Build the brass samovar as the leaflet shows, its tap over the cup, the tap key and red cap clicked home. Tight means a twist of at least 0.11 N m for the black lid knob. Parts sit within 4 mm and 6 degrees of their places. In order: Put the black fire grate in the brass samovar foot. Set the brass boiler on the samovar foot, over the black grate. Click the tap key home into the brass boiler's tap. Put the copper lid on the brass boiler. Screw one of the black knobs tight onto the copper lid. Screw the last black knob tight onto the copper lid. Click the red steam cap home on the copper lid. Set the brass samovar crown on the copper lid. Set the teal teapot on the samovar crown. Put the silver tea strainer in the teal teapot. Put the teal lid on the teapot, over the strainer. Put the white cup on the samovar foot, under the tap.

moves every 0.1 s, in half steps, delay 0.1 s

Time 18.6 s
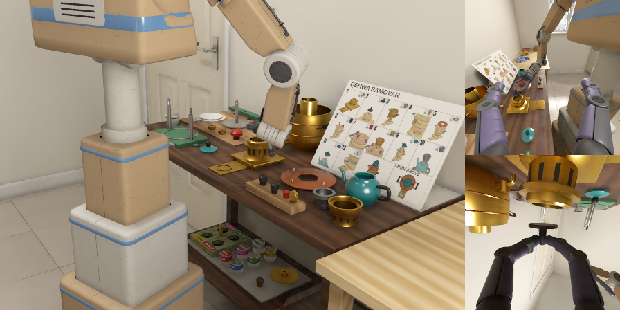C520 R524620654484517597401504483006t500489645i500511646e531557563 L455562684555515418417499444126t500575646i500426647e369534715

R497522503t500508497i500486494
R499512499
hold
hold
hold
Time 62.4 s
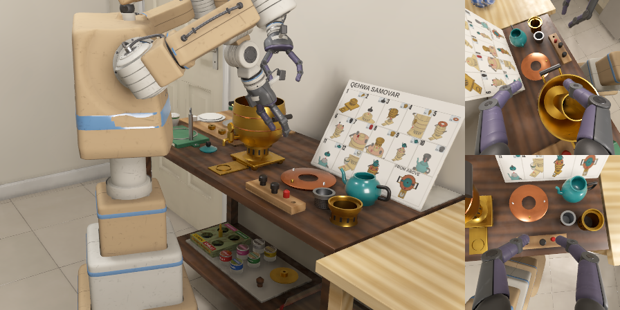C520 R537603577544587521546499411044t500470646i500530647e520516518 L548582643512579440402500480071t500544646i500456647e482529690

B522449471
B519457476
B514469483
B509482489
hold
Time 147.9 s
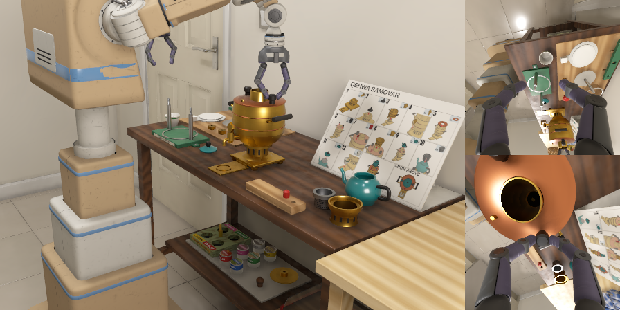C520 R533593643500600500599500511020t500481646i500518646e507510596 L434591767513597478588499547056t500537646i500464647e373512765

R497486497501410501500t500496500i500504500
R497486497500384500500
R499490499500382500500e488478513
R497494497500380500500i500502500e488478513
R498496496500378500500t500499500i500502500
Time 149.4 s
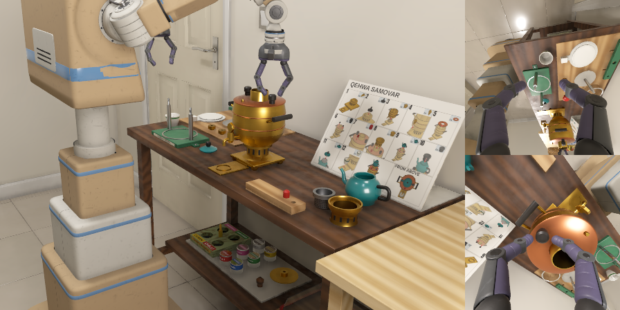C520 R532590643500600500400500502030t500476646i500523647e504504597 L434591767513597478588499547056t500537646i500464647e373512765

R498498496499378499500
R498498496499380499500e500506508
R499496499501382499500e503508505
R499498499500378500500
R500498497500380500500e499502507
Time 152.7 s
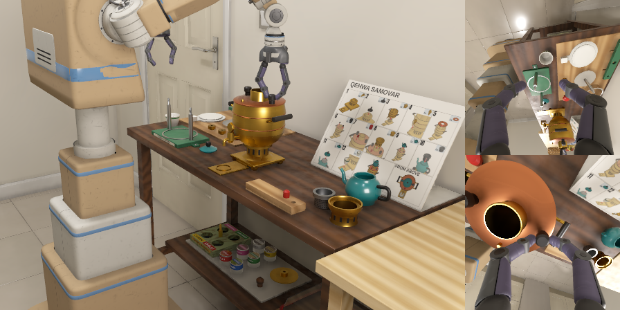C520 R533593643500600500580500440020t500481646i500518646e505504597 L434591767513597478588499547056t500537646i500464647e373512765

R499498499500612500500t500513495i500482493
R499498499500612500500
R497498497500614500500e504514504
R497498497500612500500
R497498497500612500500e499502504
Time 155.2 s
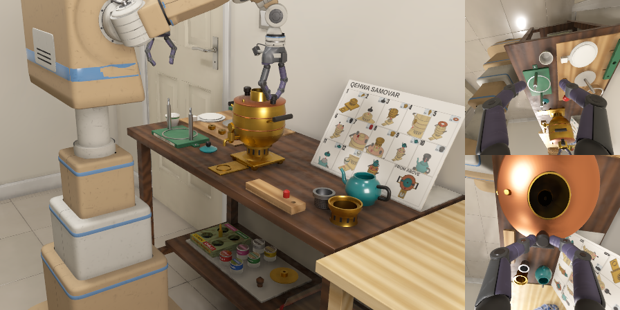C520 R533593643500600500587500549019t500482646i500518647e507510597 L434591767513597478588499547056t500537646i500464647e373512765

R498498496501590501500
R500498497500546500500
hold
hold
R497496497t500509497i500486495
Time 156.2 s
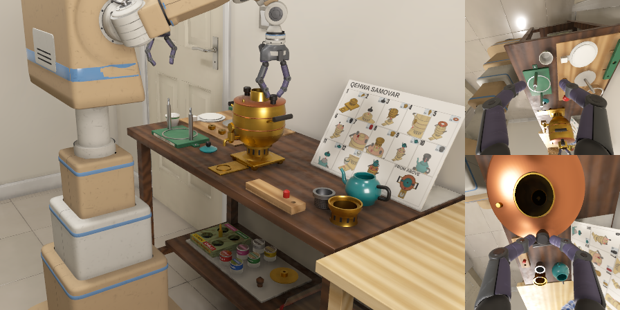C520 R533591643500600500581499559025t500479646i500521647e506508597 L434590767513597478588499547056t500537646i500464647e373512765

R497496497500384500500
R499498499500384500500t500499500
R500498497500382500500
R498496496499384499500
R497498497499384499500e498500506
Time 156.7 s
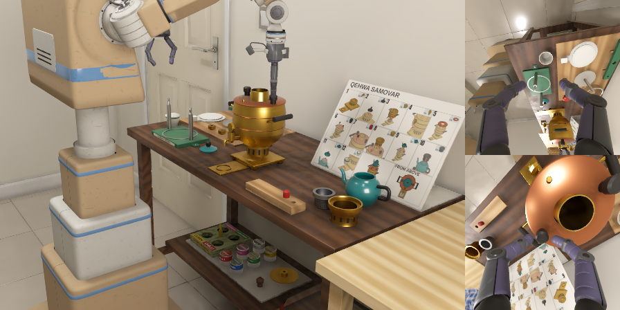C520 R533591643500600500489500599030t500476646i500523647e504504598 L434591767513597478588499547056t500537646i500464647e373512765

R497498497500384500500e504510504
R498504496500382500500
R498508496500392500500e503510505
R497508497500432500500
R499508499500472500500
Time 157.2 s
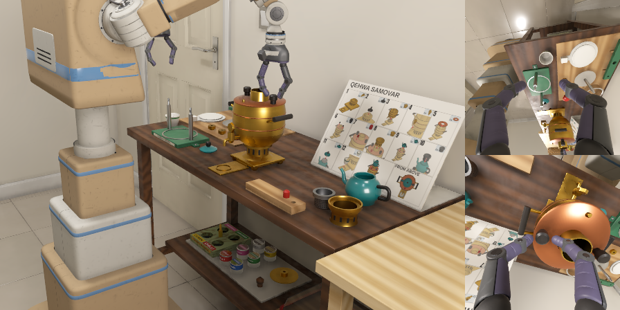C520 R533592643500600500414500552030t500476646i500523647e505505597 L434591767513597478588499547056t500537646i500464647e373512765

hold
hold
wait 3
Rt500506500i500494500
hold
Rt500506500i500494500
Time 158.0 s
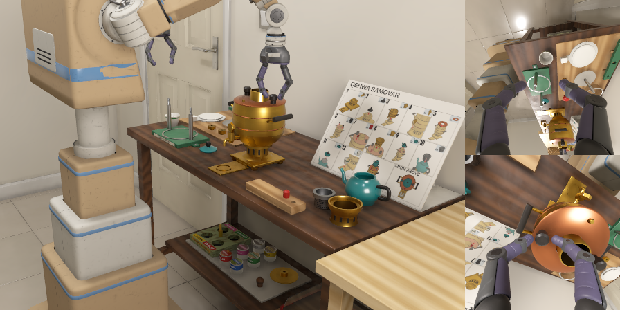C520 R533593643500600500413500550028t500478646i500522647e505506598 L434591767513597478588499547056t500537646i500464647e373512765

Rt500500499i500494500
Rt500504498i500494498
Rt500509497i500488495
Rt500514495i500483492
Ri500482492
R497498497500506500500t500513495
R497498497500516500500
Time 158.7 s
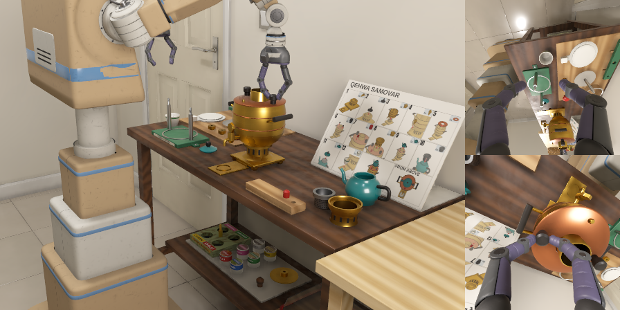C520 R533593643500600500413500550019t500482646i500517647e505506598 L434591767513597478588499547056t500537646i500464647e373512765

R497496497500526500500
R498496496500534500500
R498498496501538499500
R498498496501540499500
R497498497500540500500
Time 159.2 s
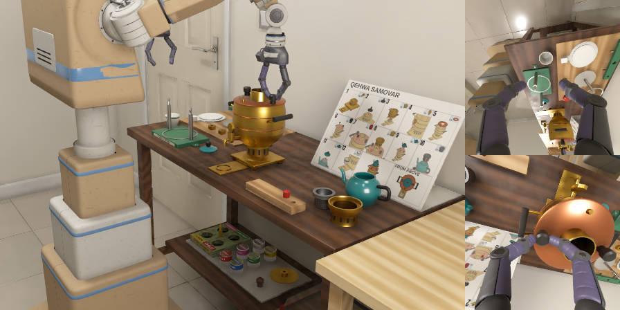C520 R533593643501600500430500571019t500482646i500517646e506507597 L434591767513597478588499547056t500537646i500464647e373512765

R499496499501538501500
R499496499500538500500
R500498497500538500500
R497498497500538500500
R497496497500538500500
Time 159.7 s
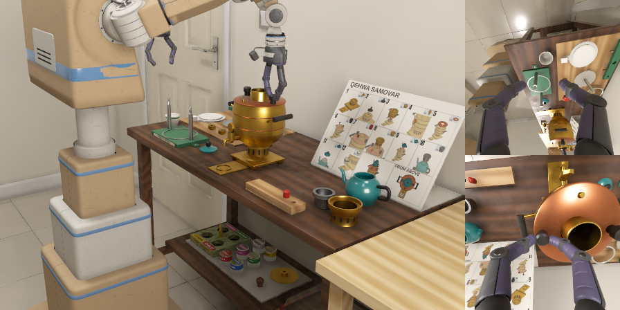C520 R533593643500600500459500591019t500482646i500517646e507509597 L434591767513597478588499547056t500537646i500464647e373512765

R498496496500538500500
R500498497500540500500e499504507
R500498497501534501500
R500496497500522500500e496496507
R497498497500496500500
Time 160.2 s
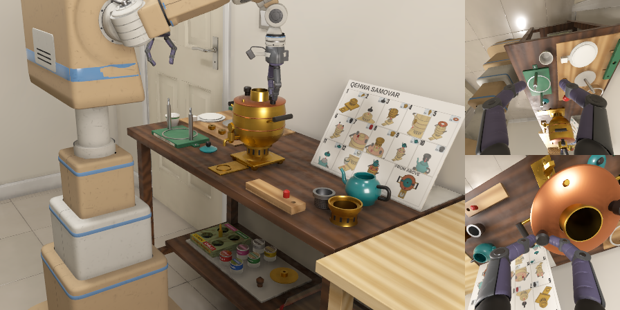C520 R533593643500600500490500599019t500482646i500517646e507510597 L434591767513597478588499547056t500537646i500464647e373512765

R497498497
hold
hold
hold
R498498496500508500500t500515494i500479491
R498498496500514500500t500516494i500477490
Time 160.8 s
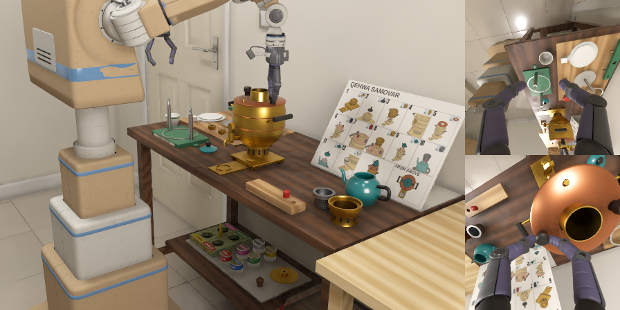C520 R533593643500600500486500599019t500482646i500517646e507509597 L434591767513597478588499547056t500537646i500464647e373512765

R499498499500518500500t500517493i500476489
R499498499500518500500
R499498499500514500500
Re498496506
hold
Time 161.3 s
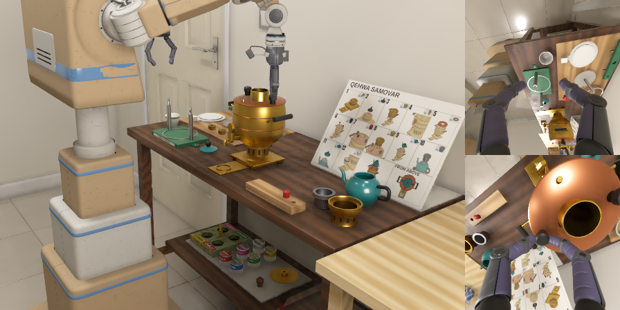C520 R533593643500600500499500600018t500482646i500517646e507510597 L434591767513597478588499547056t500537646i500464647e373512765

hold
hold
R500498497501484499500
R500498497501472499500
R500498497500476500500
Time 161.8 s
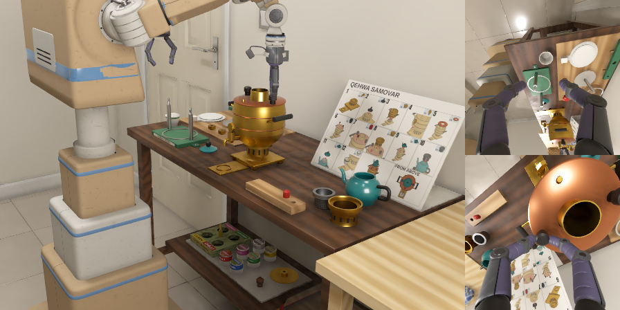C520 R533593643500600500495500600018t500482646i500517646e507509597 L434591767513597478588499547056t500537646i500464647e373512765

R499498499500486500500
hold
hold
hold
hold
hold
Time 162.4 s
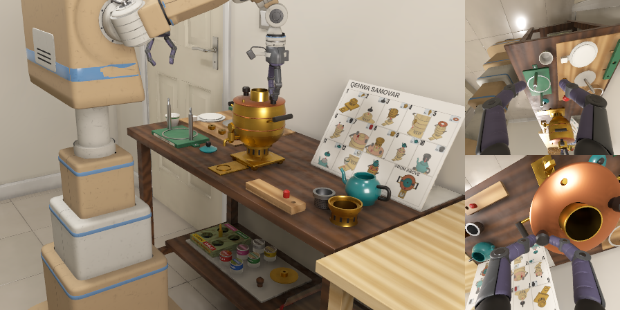C520 R534593643500600500483500599018t500482646i500517646e507509597 L434591767513597478588499547056t500537646i500464647e373512765

R497498495500504500500
R494498495500506500500
R493498493500508500500
R494498495500508500500
hold
R496498496
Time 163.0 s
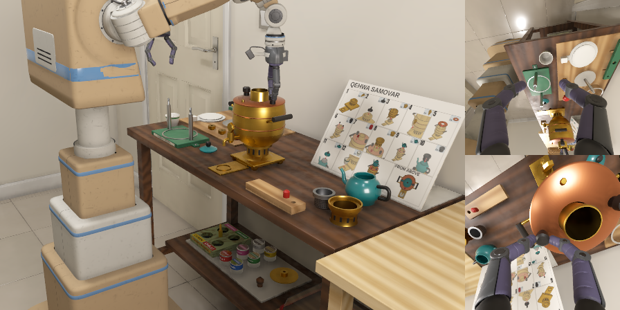C520 R533593643500600500489500599018t500482646i500517646e507509597 L434591767513597478588499547056t500537646i500464647e373512765

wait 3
Rt500508497i500487495
Rt500499500i500499500
R497496497t500498500i500502500
Rt500496500i500504500
Rt500494500i500506500
Ri500506500
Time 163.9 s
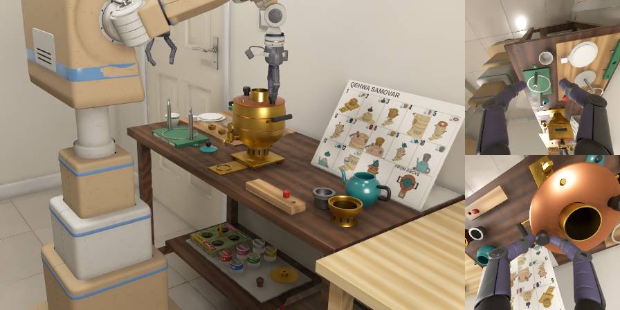C520 R533593643500600500489500599024t500479646i500520647e507509596 L434591767513597478588499547056t500537646i500464647e373512765

R500498497i500504500
hold
hold
R497496497
R497490497
R497482497
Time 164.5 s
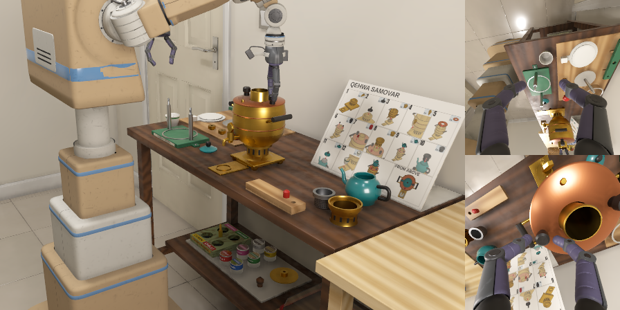C520 R533593643500600500489500599034t500474646i500525647e507509596 L434591767513597478588499547056t500537646i500464647e373512765

R497474497
R498466496
R501466487500492500500
R504472471500480497500e492476488
R510492450497462495500
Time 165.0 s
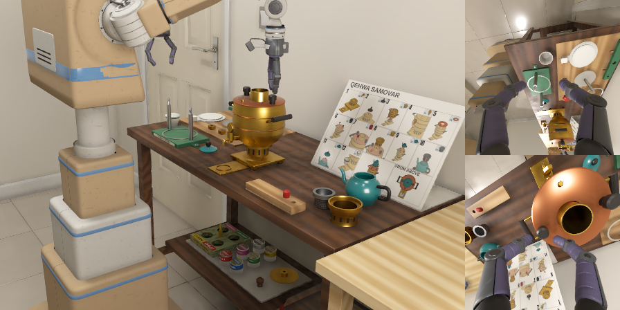C520 R533586642501600500487500599034t500474646i500525647e506505596 L434591767513597478588499547056t500537646i500464647e373512765

R514512430495438490500
R512532420494422489500
R510540420491414489500
R507546426488412489500
R503546433487414491500e508526449
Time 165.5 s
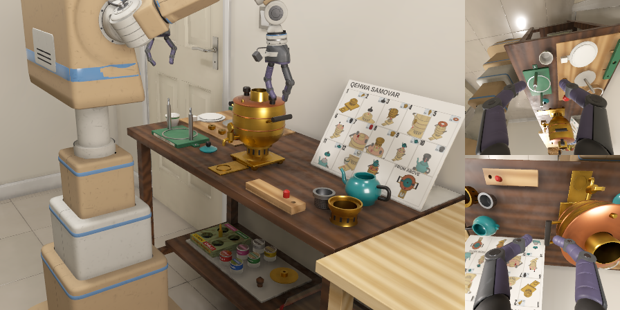C520 R537592624510599498431508572034t500474646i500525647e506504578 L434590767513597478588499547056t500537646i500464647e373512765

R499550435485410490500e511540446
R499548438482412490500e510542450
R499548438480412490500e507542453
R498548436478412491500e503542452
R498548436477414490500e500546452
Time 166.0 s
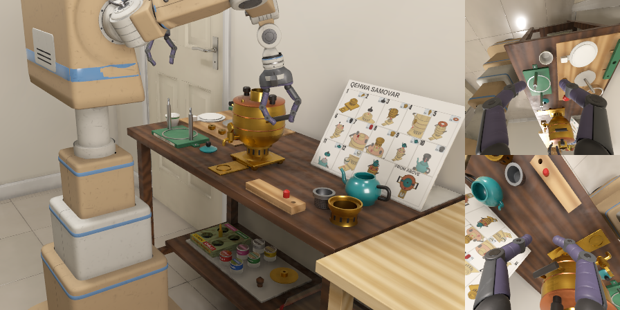C520 R537604609520598495402520508034t500474646i500525647e508512566 L434590767513597478588499547056t500537646i500464647e373512765

R496548435475414492500e496546448
R496546435473416492500e493548451
R495546431470416492500e487550446
R495544431470420492500e481552443
R495544431470424495500e474552439
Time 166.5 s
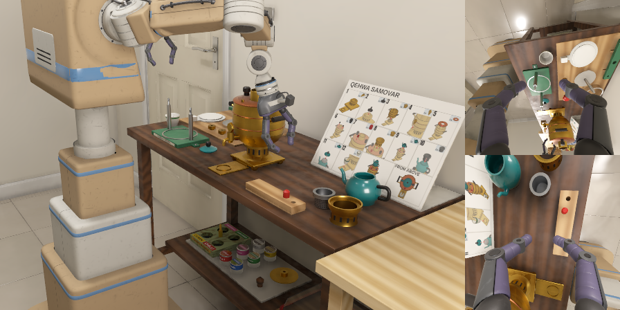C520 R537617592531595493428519434034t500474646i500525647e506525551 L434590767513597478588499547056t500537646i500464647e373512765

R496544435471432496500e471548445
R498540445476444494500e472540453
R499534462483460495500e478530470
R499528477491478498500
R500518492496492499500
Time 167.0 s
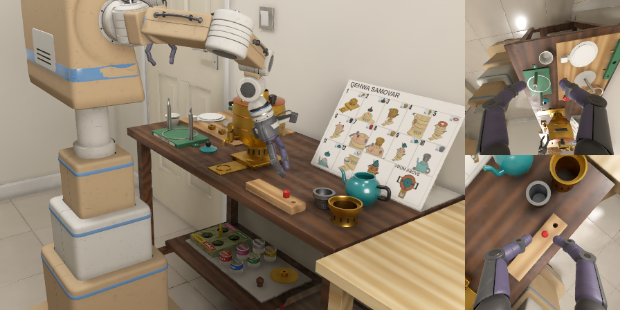C520 R537629576540591491476501403034t500474646i500525647e498537537 L434590767513597478588499547056t500537646i500464647e373512765

R500506497
hold
hold
hold
hold
hold
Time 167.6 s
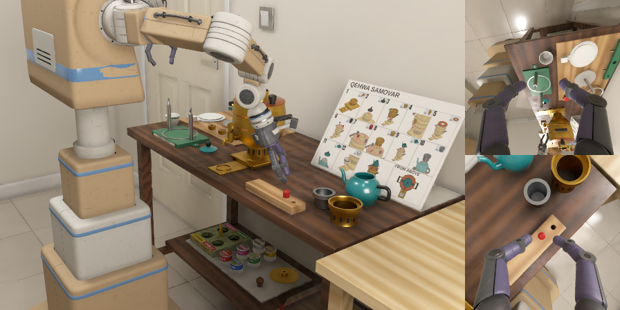C520 R537631576540591491478500403034t500474646i500525647e498537538 L434590767513597478588499547056t500537646i500464647e373512765

hold
R497496503
hold
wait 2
R500510500
R500522500
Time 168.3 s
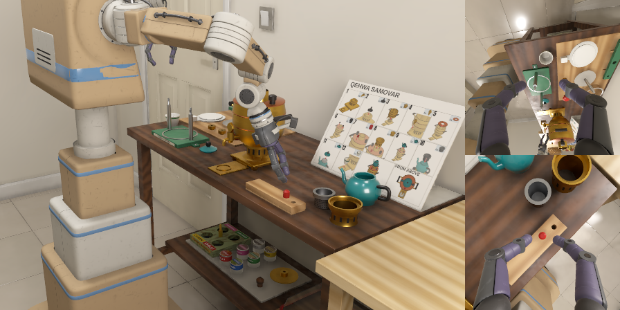C520 R537631576540591491478500403034t500474646i500525647e499537538 L434590767513597478588499547056t500537646i500464647e373512765

R500530500
R501532499501498501500
R503530500
R503524500
R500518500
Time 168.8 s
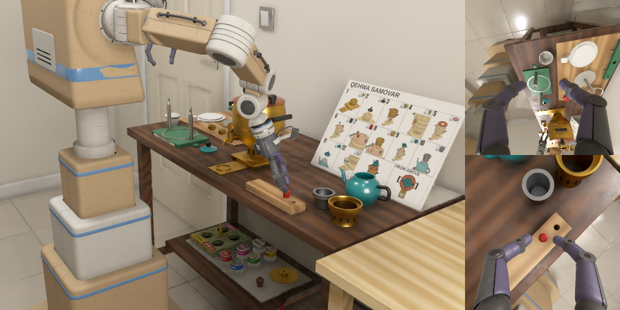C520 R538639576539592491478500402034t500474646i500525647e500539540 L434590767513597478588499547056t500537646i500464647e373512765

R500510500
R499502499
hold
hold
hold
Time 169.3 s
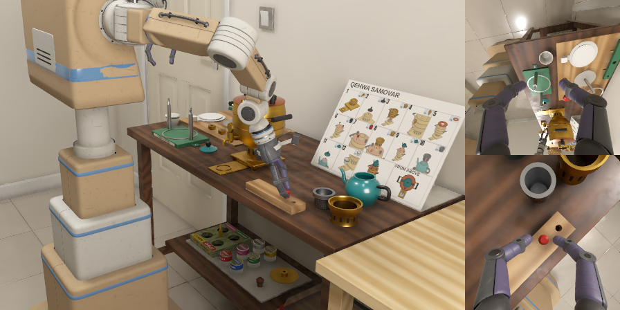C520 R538642576540591492478500402034t500474646i500525647e500541541 L434590767513597478588499547056t500537646i500464647e373512765

Rt500505500i500495500
hold
Rt500505500i500495500
Rt500505500i500495500
Rt500505500i500495500
Rt500505500i500495500
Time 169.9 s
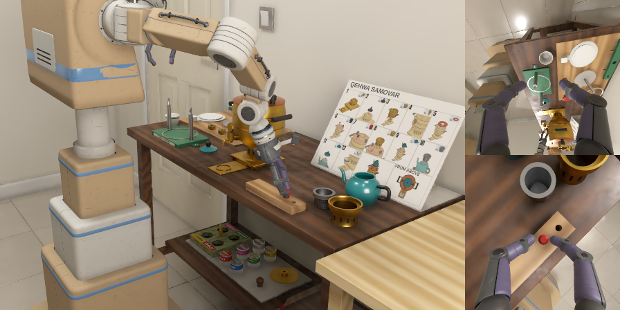C520 R538642576540591492478500402021t500482646i500519647e500541541 L434590767513597478588499547056t500537646i500464647e373512765

Rt500505500i500495500
Rt500505500i500495500
Rt500504498i500493497
Rt500511494i500481491
Rt500519490i500471484
Rt500520490i500470484
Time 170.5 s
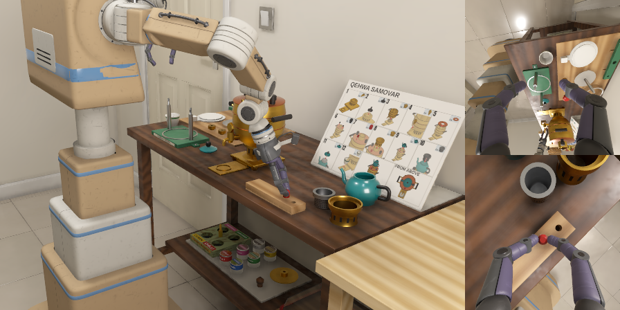C520 R538642576540591492478500402013t500486646i500515646e500541541 L434590767513597478588499547056t500537646i500464647e373512765

Rt500520490
hold
hold
R497480503
R496462507
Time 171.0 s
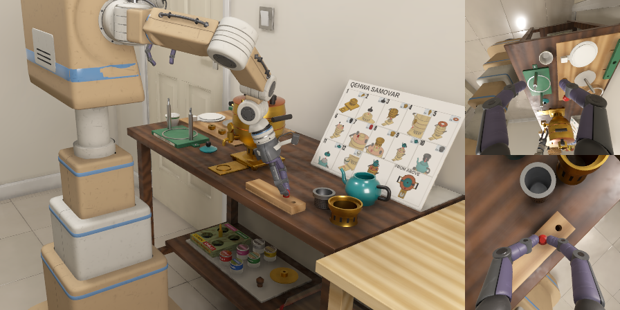C520 R538642576539591492478500402011t500486645i500514646e500540541 L434590767513597478588499547056t500537646i500464647e373512765

R494444524500494500500
R490436545499486499500
R485430565499480499500
R482428580500474500500
R481428588499472501500
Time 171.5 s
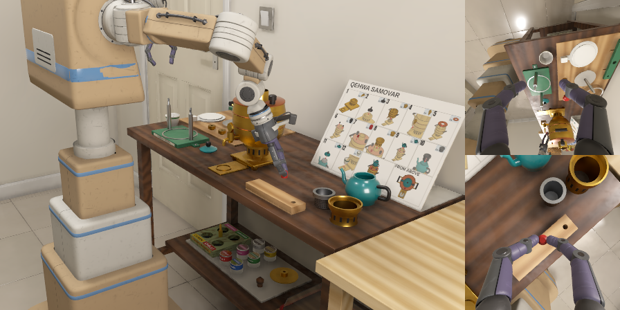C520 R536627587541591496489501401011t500486645i500514646e503535544 L434590767513597478588499547056t500537646i500464647e373512764

R478430588499470501500
R475430588500470500500e526460561
R474430584500470500500e521446561
R471428581500468500500e513434560
R466428580500468500500e506426559
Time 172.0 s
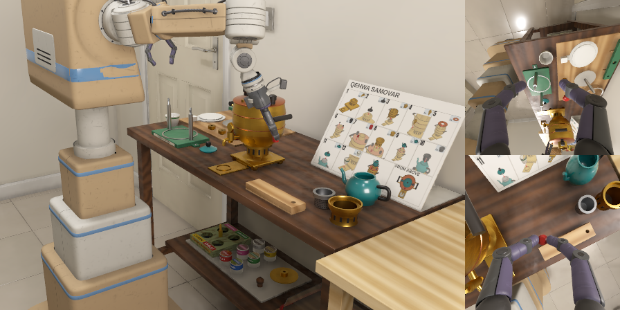C520 R531609610540591507516500401011t500486645i500514646e508523558 L434590767513597478588499547056t500537646i500464647e373512765

R464428580500470500500e501432559
R462430579499470501500e495434557
R456430579500468503500e488434556
R452434575501470501500e485442553
R448446574500474500500e488456559
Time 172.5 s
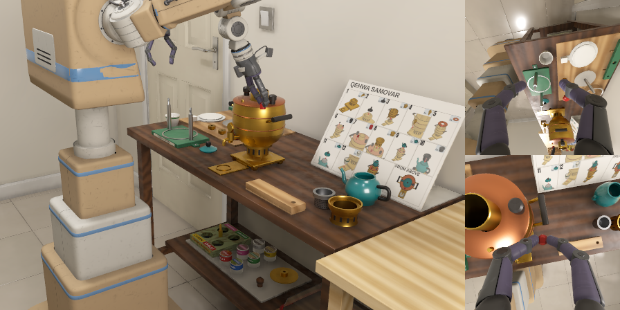C520 R521591631537591517543500410011t500486645i500514646e506505573 L434590767513597478588499547056t500537646i500464647e373512765

R446464570500478500500e489470563
R455490556501482501500e495488554
R463512542501486501500
R479524521
R489524506
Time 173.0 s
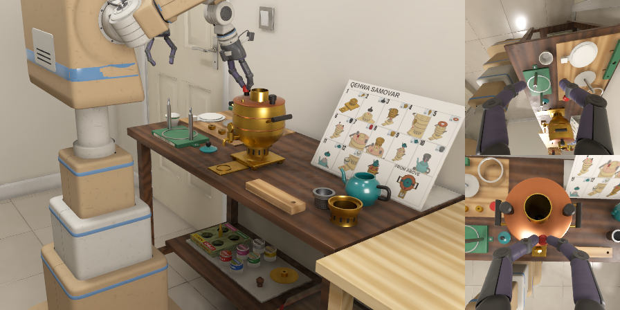C520 R510587647533591523558500418011t500486645i500514646e505502586 L434591767513597478588499547056t500537646i500464647e373512765

R497514497
R498504496
hold
hold
hold
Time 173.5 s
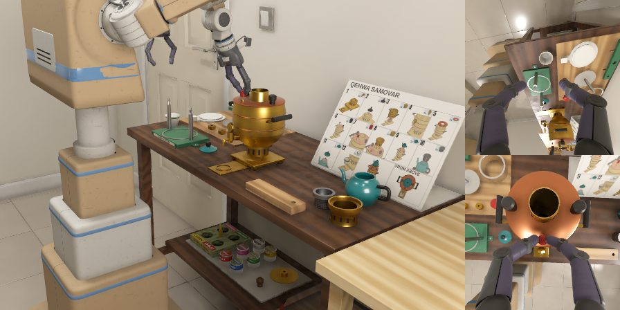C520 R510590647533591524558500418011t500486645i500514646e506503587 L434591767513597478588499547056t500537646i500464647e373512765

hold
hold
R500498497
R501498496
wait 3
R497500497501500501500
R497502497504500504500
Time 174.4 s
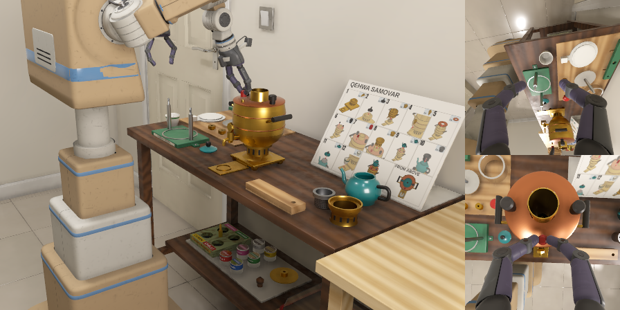C520 R510591647533591524558500418011t500486645i500514646e506504586 L434591767513597478588499547056t500537646i500464647e373512765

R498504496507500504500
R498506496
R498508496501500501500
R499508499
R499508499
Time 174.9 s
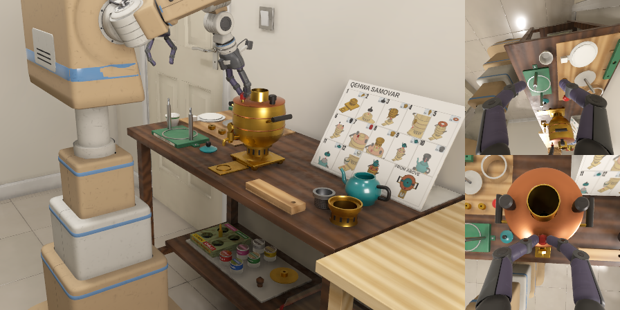C520 R510593647531591527558504418011t500486645i500514646e507506584 L434591767513597478588499547056t500537646i500464647e373512765

R499508499
R500508497
R500508497
R498506496
R499498499
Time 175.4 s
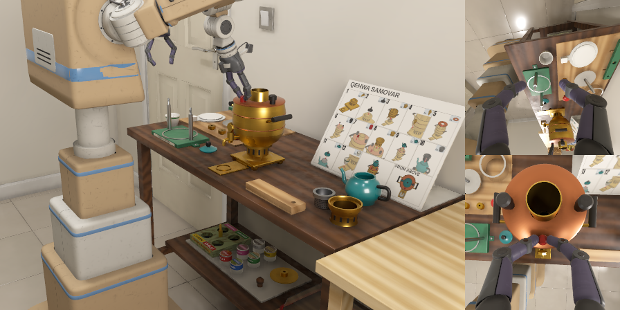C520 R510595647531591527558504418011t500486645i500514646e508508584 L434591767513597478588499547056t500537646i500464647e373512765

R500496497
hold
R498498496
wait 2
R497502497
R497504497
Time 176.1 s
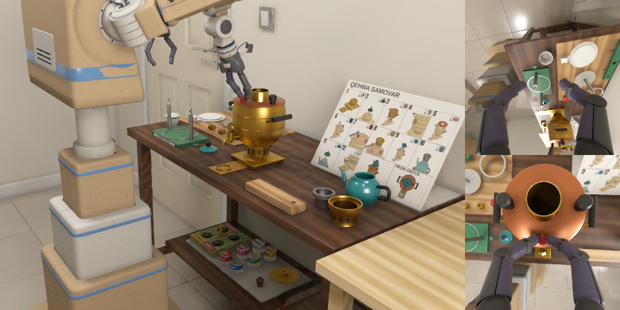C520 R510595647531591527558504418011t500486645i500514646e508508584 L434591767513597478588499547056t500537646i500464647e373512765

R498506496
R498510496
R497512497
R497512497t500520490i500472486
R498512496
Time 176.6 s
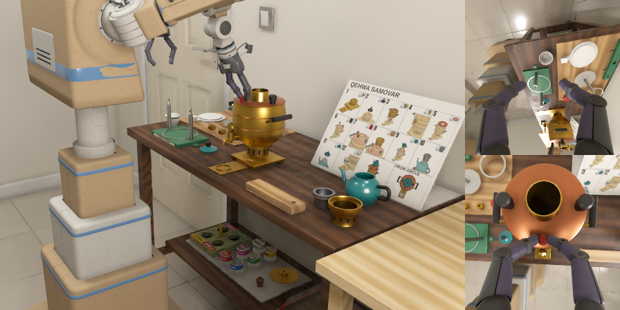C520 R510595647531591527558504418011t500487645i500514645e508508584 L433591767513597478588499547056t500537646i500464647e373512765

hold
R498512496
hold
Rt500521490i500468483
R498514496t500522489i500467481
R498516496i500466481
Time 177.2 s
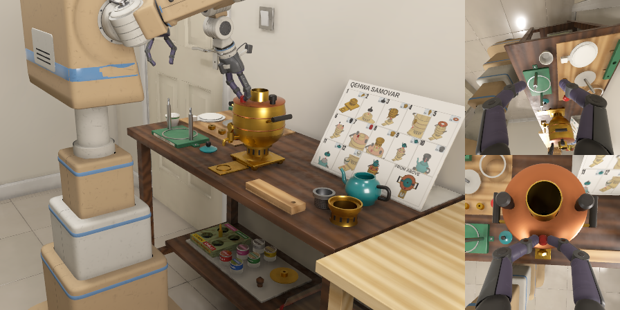C520 R510595647531591527558504418011t500487645i500514645e508508585 L433591767513597478588499547056t500537646i500464647e373512765

R498518496
hold
hold
R498516496
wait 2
R498506496
R498496496
